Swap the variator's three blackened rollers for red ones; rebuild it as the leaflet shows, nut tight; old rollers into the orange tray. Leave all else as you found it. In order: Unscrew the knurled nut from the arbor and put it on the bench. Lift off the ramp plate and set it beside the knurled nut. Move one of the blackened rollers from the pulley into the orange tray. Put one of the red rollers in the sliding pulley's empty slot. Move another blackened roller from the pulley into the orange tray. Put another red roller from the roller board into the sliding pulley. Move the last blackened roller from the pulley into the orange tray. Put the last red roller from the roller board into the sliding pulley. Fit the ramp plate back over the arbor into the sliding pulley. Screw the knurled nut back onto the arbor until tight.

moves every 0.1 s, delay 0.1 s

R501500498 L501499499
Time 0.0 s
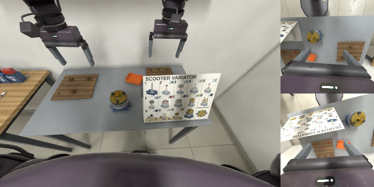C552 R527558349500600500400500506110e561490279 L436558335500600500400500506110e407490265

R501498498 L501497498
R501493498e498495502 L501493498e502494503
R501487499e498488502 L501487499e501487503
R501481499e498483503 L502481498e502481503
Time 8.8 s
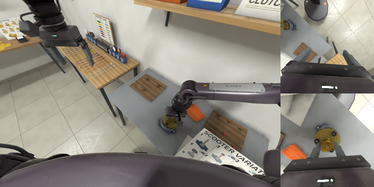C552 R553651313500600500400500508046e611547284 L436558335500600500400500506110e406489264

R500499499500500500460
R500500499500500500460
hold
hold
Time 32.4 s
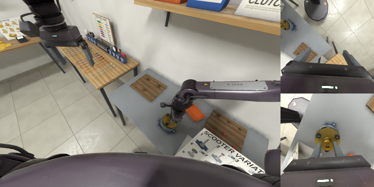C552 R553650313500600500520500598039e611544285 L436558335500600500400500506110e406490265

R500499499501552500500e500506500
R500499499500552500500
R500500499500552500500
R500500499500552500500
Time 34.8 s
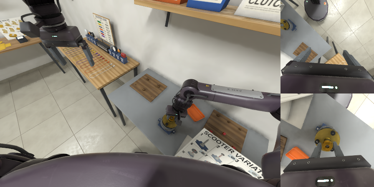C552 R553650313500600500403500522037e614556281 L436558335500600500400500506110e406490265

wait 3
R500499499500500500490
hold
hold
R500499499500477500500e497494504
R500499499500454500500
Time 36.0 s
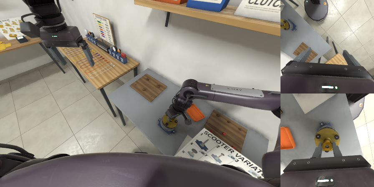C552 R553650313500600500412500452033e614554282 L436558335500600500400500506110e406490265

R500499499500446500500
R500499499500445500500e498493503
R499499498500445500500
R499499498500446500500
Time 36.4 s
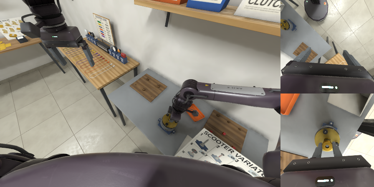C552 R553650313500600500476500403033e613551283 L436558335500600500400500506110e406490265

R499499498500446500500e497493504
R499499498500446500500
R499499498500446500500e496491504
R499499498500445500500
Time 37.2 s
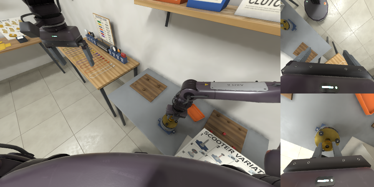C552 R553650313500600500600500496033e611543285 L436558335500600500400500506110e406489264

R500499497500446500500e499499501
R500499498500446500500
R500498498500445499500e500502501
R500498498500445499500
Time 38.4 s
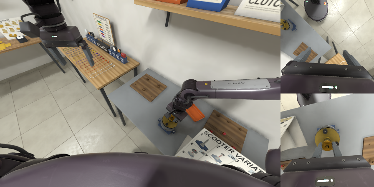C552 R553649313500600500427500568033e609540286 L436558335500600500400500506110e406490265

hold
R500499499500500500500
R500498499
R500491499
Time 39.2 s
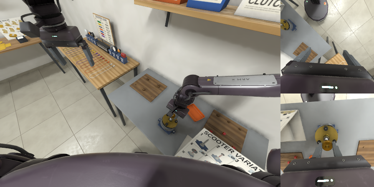C552 R554643316500600500428500569033e610538285 L436558335500600500400500506110e406490265

R508513542500514500500
R509524544500515500500
R509529544501515500500
R509533541501515500500
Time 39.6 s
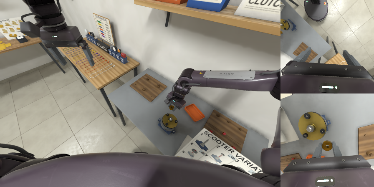C552 R557651334500600499444501583033e604541290 L436558335500600500400500506110e406490264

R508535538501516500500
R507538535501516500500
R507540533501515500500
R505541527501514500500
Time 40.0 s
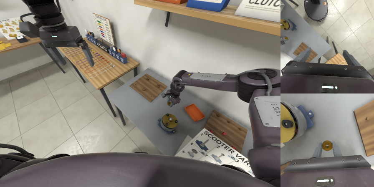C552 R561667352500600499466501594033e593553298 L436558334500600500400500506110e406490264

R504539520501513500500
R502530510501509499500
R501520503502504499500
R501514499501502500500
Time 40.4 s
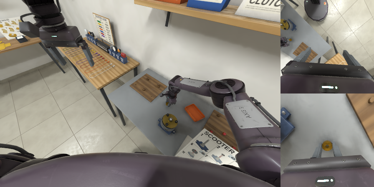C552 R562683359500600499482501598033e581567301 L436558334500600500400500506110e406489264

R500510498500501500510
R500505498500500500509
hold
hold
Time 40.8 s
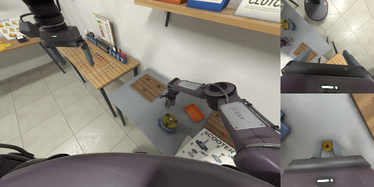C552 R562687360500600500483500598035e577571301 L436558334500600500400500506110e406490264

hold
hold
R501499498
hold
hold
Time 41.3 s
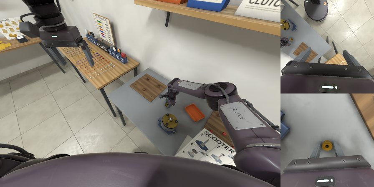C552 R562687360500600500483500598042e578571301 L436558334500600500400500506110e406490264

hold
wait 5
R501490497
R500480497
R500474495500503500500
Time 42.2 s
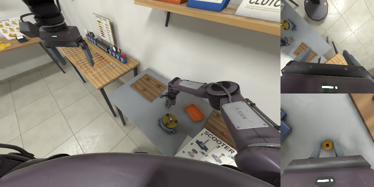C552 R562684359500600500483500598042e579570301 L436558334500600500400500506110e406490264

R499470490500505500497
R497464480500507500500
R495460472500509500500
R495460466500510500500
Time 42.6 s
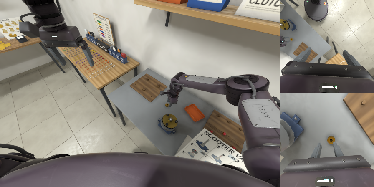C552 R561670353500600500491500600039e589560299 L436558334500600500400500506110e406490264

R494462462500510500500e528478484
R492465459499510501500e524480485
R492467458499510501500e521485484 Le502500504
R492470456499510500500
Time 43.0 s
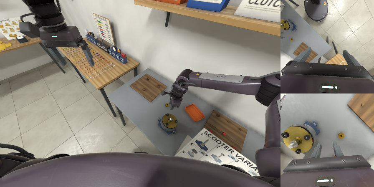C552 R558654337499600501507499600039e603550292 L436558334500600500400500506110e406490264

R491474455499510500500
R491481456499509500500
R492489461499508500500
R495500472499506500500
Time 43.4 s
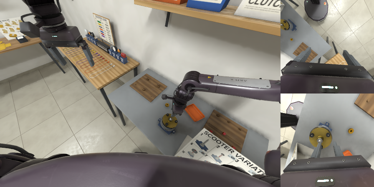C552 R554643319500600501521499598039e612546284 L436558335500600500400500506110e406490265

R497508485500504500500
R499507493
hold
hold
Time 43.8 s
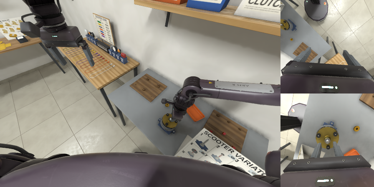C552 R553645313500600501526499597039e614547282 L436558335500600500400500506110e406490265

hold
R499509498
R499519499
R500522499499500500500
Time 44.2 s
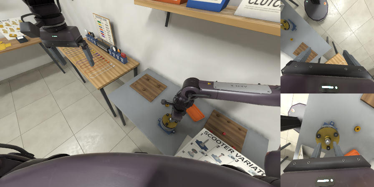C552 R553648313500600500526500597039e613548282 L436558335500600500400500506110e406490265

R500521500
R500516500
R500511499
R500505498
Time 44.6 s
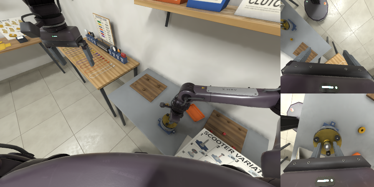C552 R553657313500600499526501597039e612552284 L436558335500600500400500506110e406490264

hold
hold
R500499499501500500461
hold
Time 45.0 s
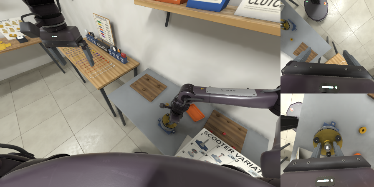C552 R553658313500600500526500597039e612553284 L436558335500600500400500506110e406490265

hold
hold
hold
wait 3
R499494498
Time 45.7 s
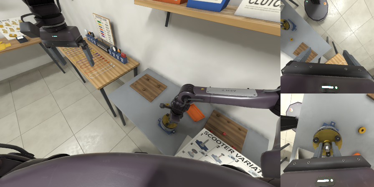C552 R553658313500600500526500597029e612553284 L436558335500600500400500506110e406490264

R499488498
R499483498
R500481498e501488500
R499477498
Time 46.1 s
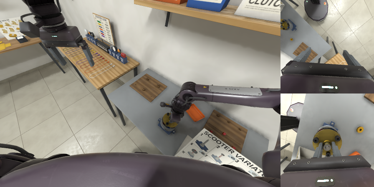C552 R553653313500600500526500597029e612551283 L436558334500600500400500506110e406490264

R500476500
R501480507
R503485515
R505491526
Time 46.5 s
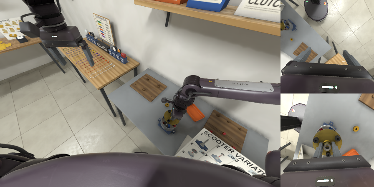C552 R553644315500600500526500597029e613547283 L436558335500600500400500506110e406490265

R507496535
R508501541
R508505543
R508511543
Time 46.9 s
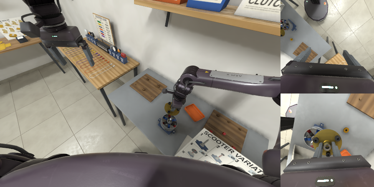C552 R556644331500600500526500597029e609546286 L436558335500600500400500506110e406490264

R508516541
R508523537
R507528533
R506534527
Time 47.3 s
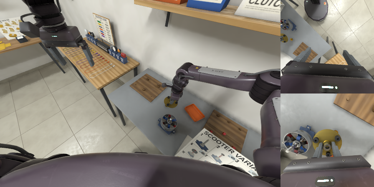C552 R560653349499600499526501597029e600550294 L436558334500600500400500506110e406490264

R505538521
R503539514
R502536508
R501528503
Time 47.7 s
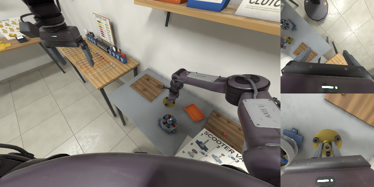C552 R562670358499600500526500597029e589560299 L436558334500600500400500506110e406490264

R501520500
R500514498
R500510498
R500507499
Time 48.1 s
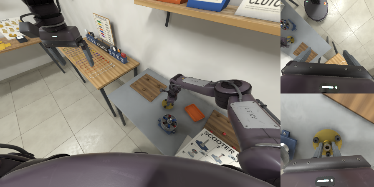C552 R562679359500600500526500597029e584567300 L436558334500600500400500506110e406490264

R500507498500500500510
R500504498
hold
hold
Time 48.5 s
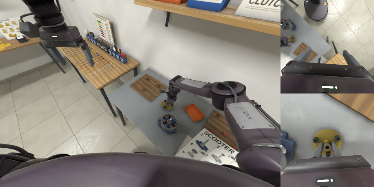C552 R562682359500600500525500597030e582569300 L436558334500600500400500506110e406490264

hold
hold
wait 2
R501490498
R501481498500501500500
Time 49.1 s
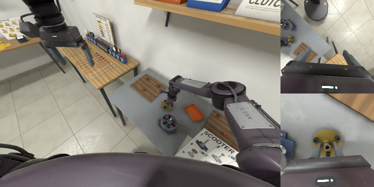C552 R562682359500600500525500597039e583568300 L436558334500600500400500506110e406490264

R500478499500504500500
R500480497500508500480
R499476492500518500500
R499472486499528500500
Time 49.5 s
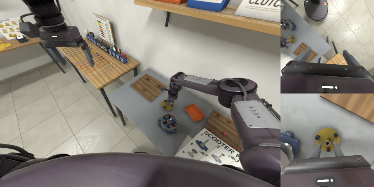C552 R562674359500600500532500595039e586564300 L436558334500600500400500506110e406490264

R498470477500536500500e524489490
R496472469500541500500e527491486
R495475464500543500500
R495478461500543500500
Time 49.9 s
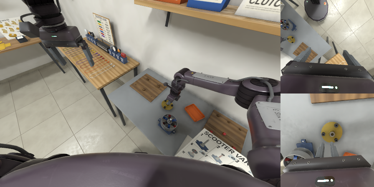C552 R560660348500600500580500560019e601558292 L436558334500600500400500506110e406490264

R495482459500543500500
R494486459499543500500
R494490461499540500500e514497487
R495494465500536500500e511493490
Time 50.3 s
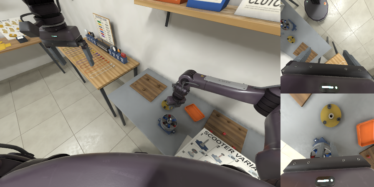C552 R558653333500600500600500507019e609559286 L436558335500600500400500506110e406490265

R496500474500527500500e507498493
R498504483499518500500
R499503492499509500500
hold
